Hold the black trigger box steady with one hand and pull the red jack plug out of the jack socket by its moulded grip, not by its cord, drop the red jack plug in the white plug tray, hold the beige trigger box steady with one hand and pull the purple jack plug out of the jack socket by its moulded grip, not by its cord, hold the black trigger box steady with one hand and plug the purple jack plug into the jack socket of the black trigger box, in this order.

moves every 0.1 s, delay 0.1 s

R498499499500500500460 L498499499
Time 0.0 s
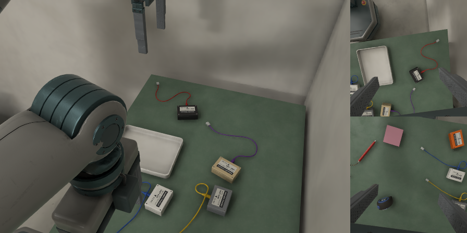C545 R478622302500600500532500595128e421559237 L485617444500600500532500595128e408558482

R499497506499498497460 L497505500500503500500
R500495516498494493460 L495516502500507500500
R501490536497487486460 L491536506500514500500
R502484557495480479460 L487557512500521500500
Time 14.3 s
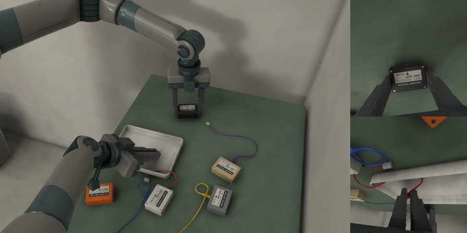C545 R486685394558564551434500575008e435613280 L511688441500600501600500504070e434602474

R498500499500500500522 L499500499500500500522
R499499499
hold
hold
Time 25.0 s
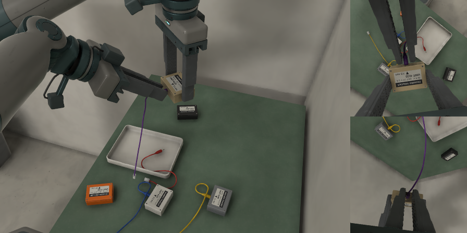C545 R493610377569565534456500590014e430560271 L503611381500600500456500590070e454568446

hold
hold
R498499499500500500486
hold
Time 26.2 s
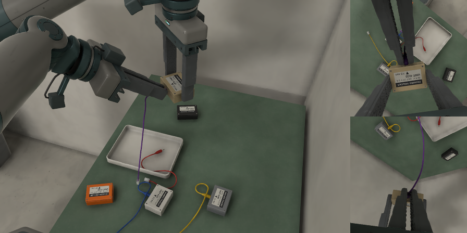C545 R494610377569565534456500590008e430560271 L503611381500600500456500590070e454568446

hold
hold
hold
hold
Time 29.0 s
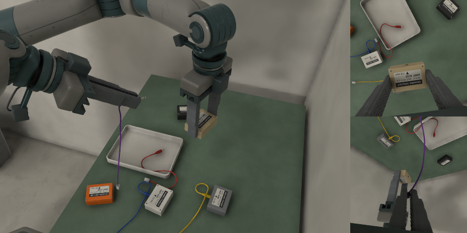C545 R480610370569564534456500590008e428557263 L518643381499600500570500572070e460583443

L527556499500564499500e510528485
L527556499500564499500e512528480
L527556499500563499500e512528478
L527557499500563499500e512528477
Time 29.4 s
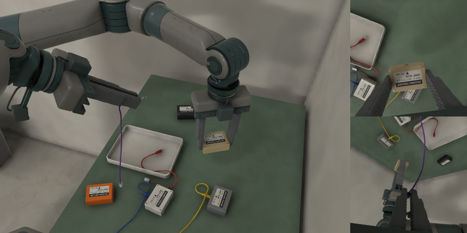C545 R480610370569564534456500590008e428557263 L527661381499600500599501511070e463591438

L525555499500560499500
L520552499500549499500
L514547499500536499500
L508538499500522499500
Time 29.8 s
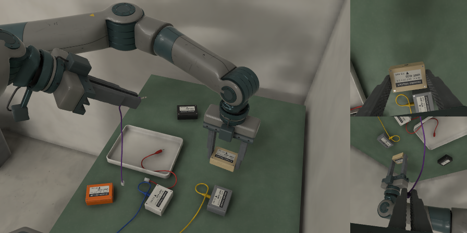C545 R480610370569564534456500590008e427557263 L535678381499600500588501452070e467599431

R498499500 L503530499
L501519500
L499511500
hold
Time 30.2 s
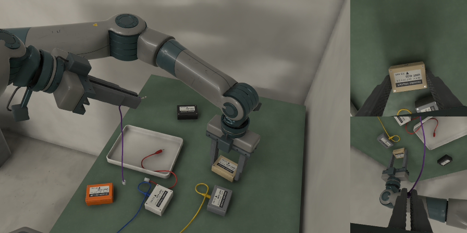C545 R480610370569564534456500590008e427557263 L537688381500600500580500440070e468605429

L498501499500500500522
hold
hold
hold
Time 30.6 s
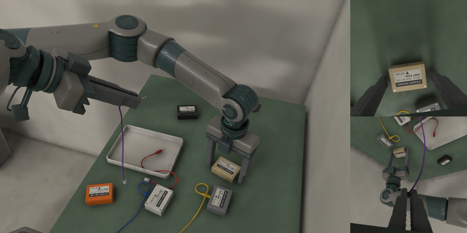C545 R480610370569564534456500590008e427557263 L537689381500600500580500440092e468606428

L499498500
L499493500
L499485500
L498469501
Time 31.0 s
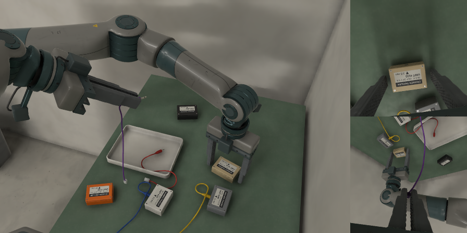C545 R480610370569564534456500590008e427557263 L537688381500600500580500440092e468606428

L495455506500498500500e497478509
L488454524500492500500
L479463544500485500500
L471478565500479500500
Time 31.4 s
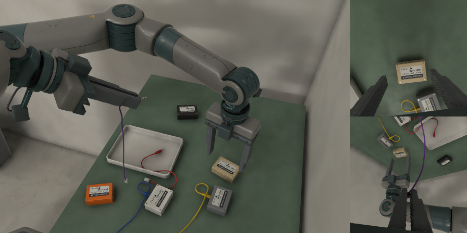C545 R480610370569564534456500590008e427557263 L535676384500600500582500443092e467601432

L465489578500475500500
L462495586500472500500e456497568
L460498588500471500500e452498565
L460498589500471501500e449498561
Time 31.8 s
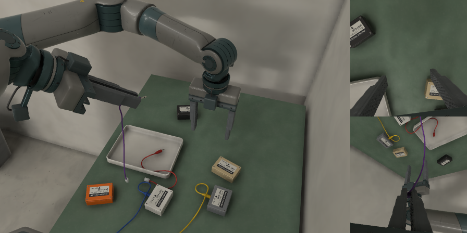C545 R480610370569564534456500590008e427557263 L525673408501600500594499467092e455598452

L460499586500472501500e449500554
L466499574500475501500
L473499557500481501500
L483499535500488500500
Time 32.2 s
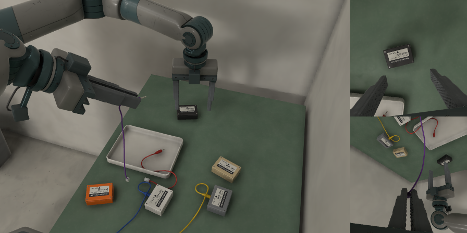C545 R480610370569564534456500590008e428557263 L514673434501600500600499496092e439598471

hold
hold
hold
hold
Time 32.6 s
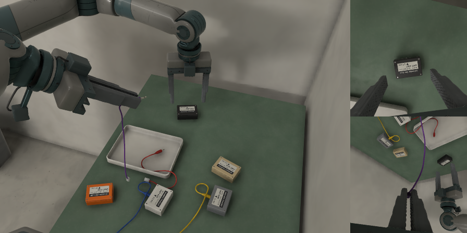C545 R480610370569564534456500590008e428557263 L511673440501600500600499504092e433598476

L498498500
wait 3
L499498500
hold
hold
L499498499
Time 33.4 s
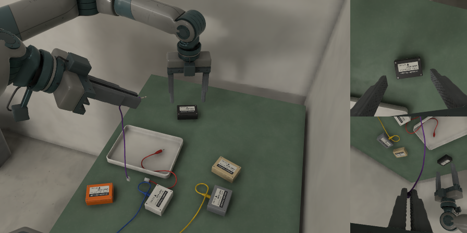C545 R480610370569564534456500590008e428557263 L511673441500600500600500504092e433598476

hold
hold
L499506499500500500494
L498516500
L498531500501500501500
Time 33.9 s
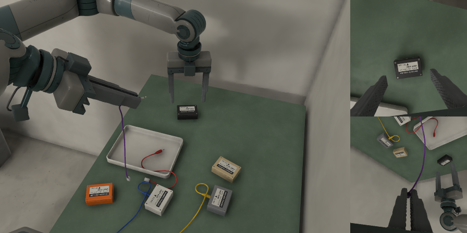C545 R480610370569564534456500590008e428557263 L511673441500600500600500504088e433598476

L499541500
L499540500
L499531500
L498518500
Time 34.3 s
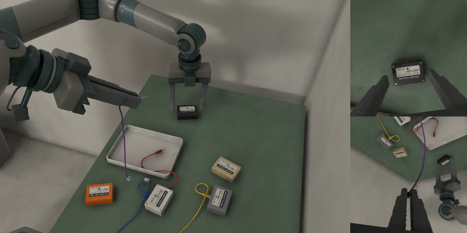C545 R480610370569564534456500590008e428557263 L511684441499600501600501504086e434601474

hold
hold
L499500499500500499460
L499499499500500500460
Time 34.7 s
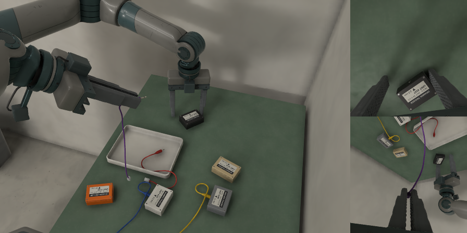C545 R480610370569564534456500590008e428557263 L511689441499600501600501504086e435602474

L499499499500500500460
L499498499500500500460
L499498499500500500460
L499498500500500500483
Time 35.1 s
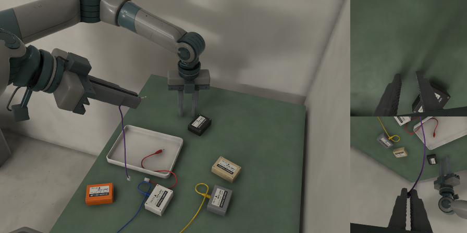C545 R480610370569564534456500590008e428557263 L511689441499600501600501504018e435602474

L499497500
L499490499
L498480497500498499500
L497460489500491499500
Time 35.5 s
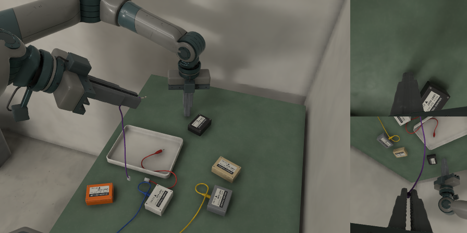C545 R480610370569564534456500590008e428557263 L511688441499600501600501504000e435602474

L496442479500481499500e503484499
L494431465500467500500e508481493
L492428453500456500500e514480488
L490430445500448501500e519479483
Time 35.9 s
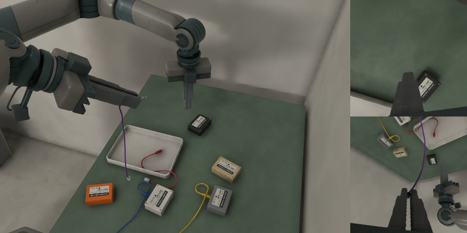C545 R480610370569564534456500590008e428557263 L510674436500600500598500520000e434598474

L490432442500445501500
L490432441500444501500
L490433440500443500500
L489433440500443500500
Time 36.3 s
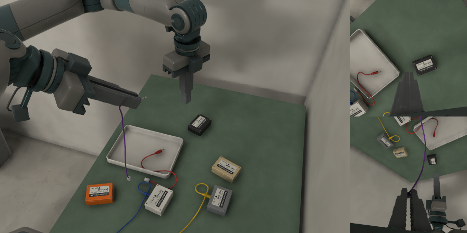C545 R480610370569564534456500590008e428557263 L508653419500600500572500570000e440592469

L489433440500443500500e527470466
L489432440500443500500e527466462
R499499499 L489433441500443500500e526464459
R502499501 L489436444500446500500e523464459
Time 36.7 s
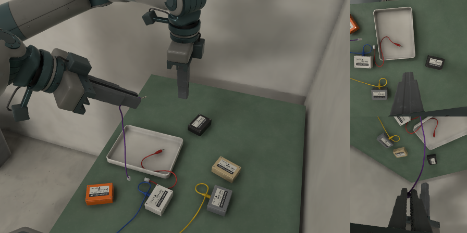C545 R480610370569564534456500590008e428557263 L506632400500600501518499598000e448583460

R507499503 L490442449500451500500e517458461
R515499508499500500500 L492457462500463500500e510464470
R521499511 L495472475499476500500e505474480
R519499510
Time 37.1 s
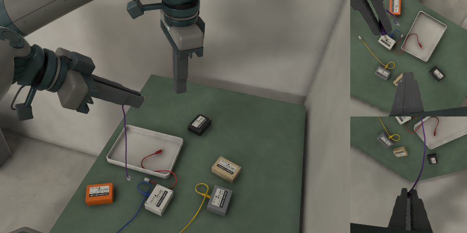C545 R482610371569564534456500590008e428557264 L503614384500600501465499594000e454571448

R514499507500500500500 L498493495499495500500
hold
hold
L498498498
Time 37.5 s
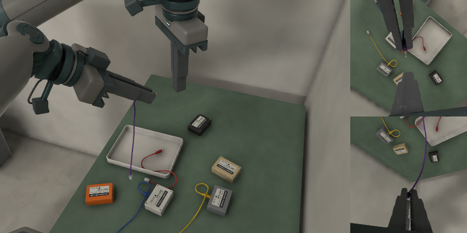C545 R488610374569564534456501590008e429558268 L503611381500600500456500590000e454567446

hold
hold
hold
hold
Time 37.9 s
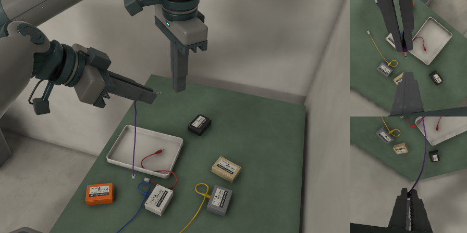C545 R488610374569564534456500590008e429559267 L503610381500600500456500590000e454567446

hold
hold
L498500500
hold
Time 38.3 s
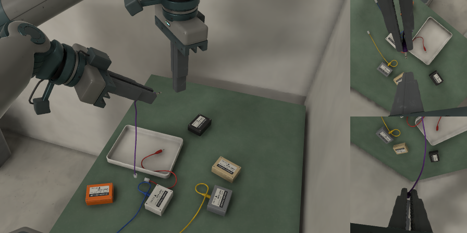C545 R488610374569564534456500590008e429559267 L503611381500600500456500590000e454567446

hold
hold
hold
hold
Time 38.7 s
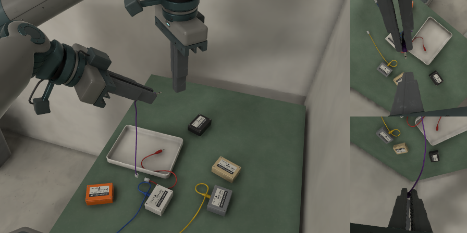C545 R488610374569564534456500590008e429559267 L503611381500600500456500590000e454567446

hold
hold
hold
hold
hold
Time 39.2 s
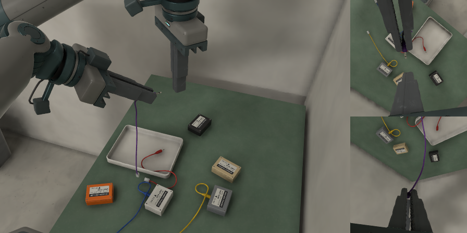C545 R488610374569564534456500590008e429559267 L503611381500600500456500590000e454567446

L501507505500504500540
L505518513500510500540
L510536527500519500540
R499499500 L515552539500527500540
L518563547500532500540
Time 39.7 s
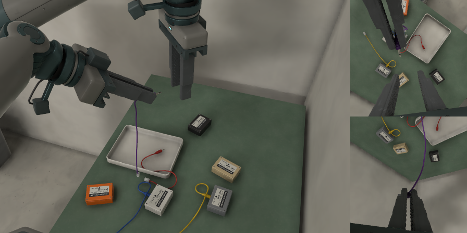C545 R488610374569564534456500590008e429559267 L504616384500600500463500593040e454571449

L520568551500535500525e488534527
L521570552500536500500
L521570553500537499500
L521571553500537499500
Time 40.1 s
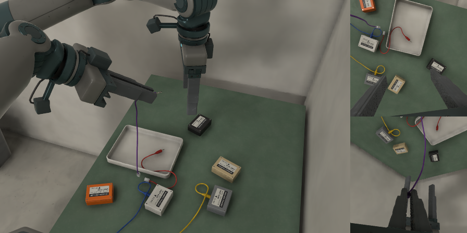C545 R488610374569564534456500590008e429558267 L511639402499600500504500600092e449584459

L521570553500537499500
L520569552501536499500
L519564548501533499500
L514549537501526499500e497516503
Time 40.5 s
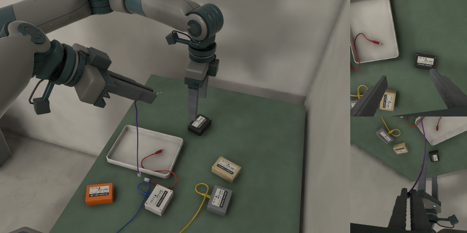C545 R488610374569564534456500590008e429558267 L518659416499600500538501593092e447591463

L509532526500518499500
L504516514
hold
hold
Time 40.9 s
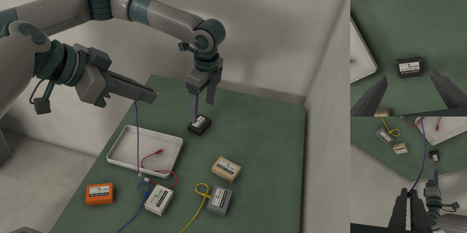C545 R488610374569564534456500590008e429558267 L521672426499600500558501581092e446595464

hold
hold
hold
hold
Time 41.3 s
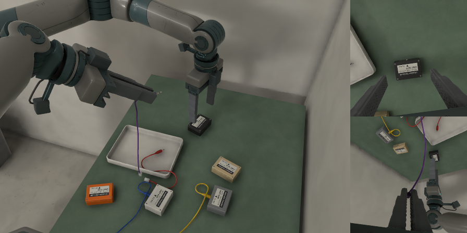C545 R488610374569564534456500590008e429558267 L522673427499600500559500581092e445596464

L499498498
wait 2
L499506498500500499494
L499516498
L499531498
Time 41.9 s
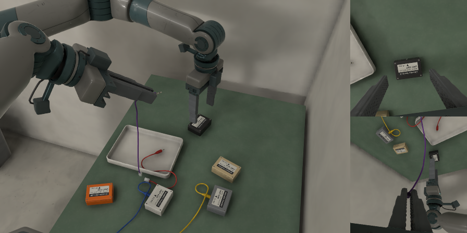C545 R488610374569564534456500590008e429559267 L522675426500600500559500581086e446596464

L500540498
L499539498
L499531499
L499518499
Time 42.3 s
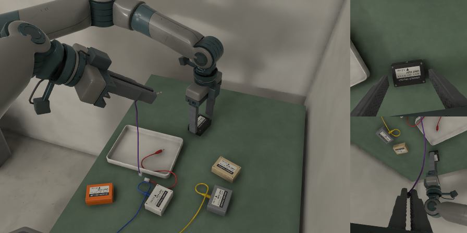C545 R488610374569564534456500590008e429559267 L522685426500600500559500581086e447600463

hold
hold
L499500499500500500460
L499499499501500500460
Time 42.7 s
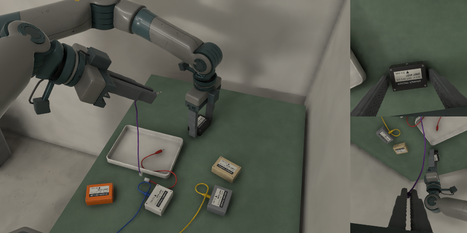C545 R488610374569564534456500590008e429558267 L522689426500600500559500581085e447602463

L499499499501500500460
L498499500500500500490
L498497500500500500490
L498490499500500500490
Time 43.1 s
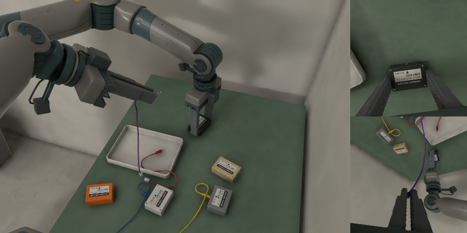C545 R488610374569564534456500590008e429559267 L522689426500600500559500581070e447602462

L498479497500498500500
L495458489500493499500e500484501
L490438479500486500500e499478500
L484426467500479500500e500473499
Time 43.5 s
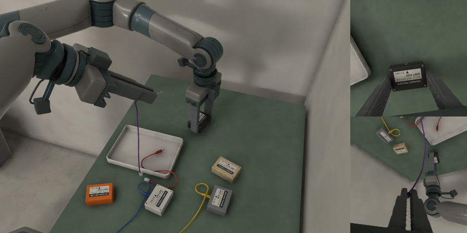C545 R488610374569564534456500590008e429558267 L522682424501600500556500583070e447600463

L479422459500472500500e505474494
L477422454500468501500e507472490
L477422451500466501500
L476422450500466501500
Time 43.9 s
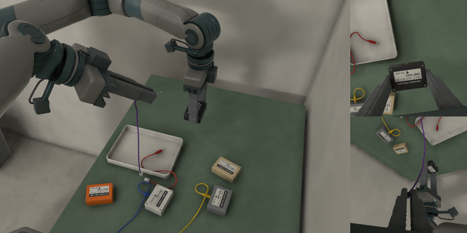C545 R488610374569564534456500590008e429558267 L516658412501600500530499595070e446592463

L476422449500466501500
L476423450500465501500
L476423449500465500500e514464472
L476425450500466500500e513461470
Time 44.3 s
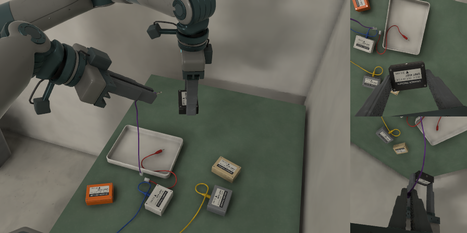C545 R488610374569564534456500590008e429559267 L510635397501600501493499600070e450582458

L477429453500468500500
L481443463500475500500
L486460474499482501500
L492477486
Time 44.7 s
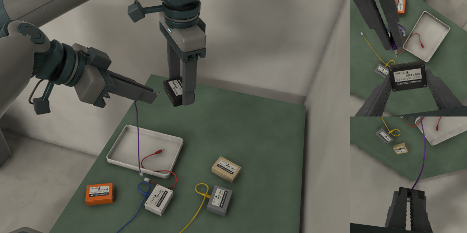C545 R488610374569564534456500590008e429558267 L503614383501600501461500592070e454571449

hold
R498499500 L498495497500498500500
hold
L498498498
